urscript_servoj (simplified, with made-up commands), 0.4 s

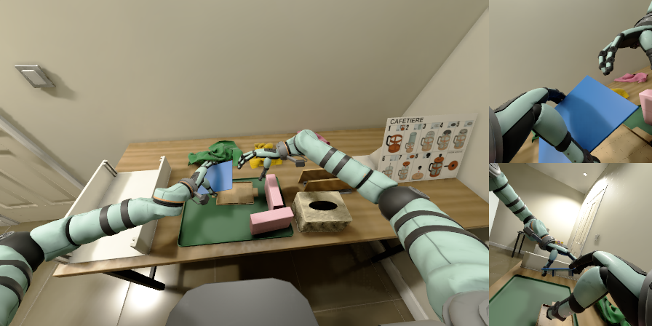R joints 50 42 -45 82 145 -69 -25, 470 -55 1012, -34 54 -77, 34 83 44, 72, tips 13 -3 104, 18 82 105, 4 81 105. L joints 42 51 -61 119 13 -55 115, 484 71 967, 32 -52 -79, -93 1 -38, 81, tips 14 19 99, 17 -97 99, 3 -95 102. Torso joints 314. Base. Head -4 43. Camera 107 -6 1444, 69 -5 -73, -7 -100 0
right: servoj([0.8812, 0.7393, -0.7816, 1.4253, 2.5327, -1.2127, -0.4385])
right: rq_move(28)
right: set_thumb([0.013, -0.003, 0.104])
right: set_index([0.018, 0.082, 0.105])
right: set_middle([0.004, 0.081, 0.105])
left: servoj([0.7310, 0.8944, -1.0637, 2.0751, 0.2273, -0.9557, 2.0149])
left: rq_move(0)
left: set_thumb([0.014, 0.019, 0.099])
left: set_index([0.017, -0.097, 0.099])
left: set_middle([0.003, -0.095, 0.102])
set_torso([0.314])
set_base([0.000, 0.000, 0.0000])
set_head([-0.0714, 0.7520])

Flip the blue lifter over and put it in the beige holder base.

right: servoj([1.0272, 0.8025, -0.9380, 1.3305, 2.4562, -1.5457, -0.4626])
right: rq_move(27)
left: servoj([0.9698, 0.5609, -1.2372, 1.7319, 0.6645, -1.3787, 1.9148])
left: set_thumb([0.012, 0.014, 0.101])
left: set_index([0.018, -0.090, 0.102])
left: set_middle([0.003, -0.090, 0.103])
set_base([0.000, 0.000, -0.0005])
